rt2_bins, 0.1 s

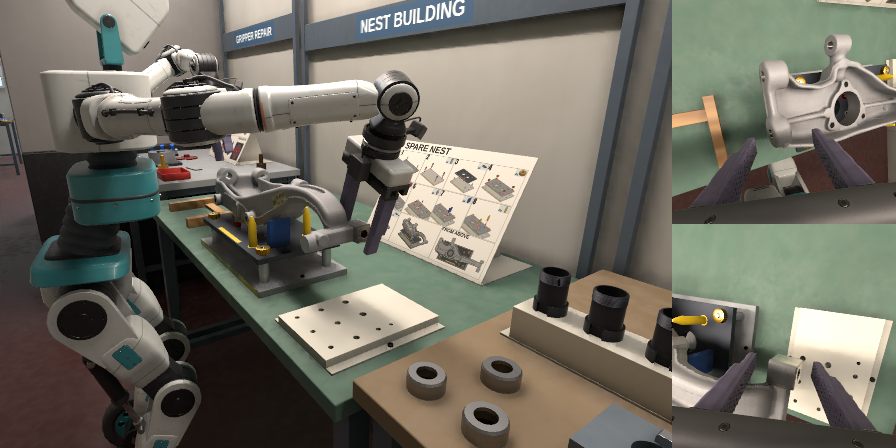R 451 -545 136, -5 35 -94, 15 -92 -35, 79. L 323 43 216, 7 -37 -93, 15 -91 38, 79. Base. Camera 109 -1202 384, 40 87 -30, 91 -41 0

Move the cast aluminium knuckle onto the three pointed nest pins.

0 129 126 138 122 127 128 98 128 128 128 128 128 128 97 128 128 128
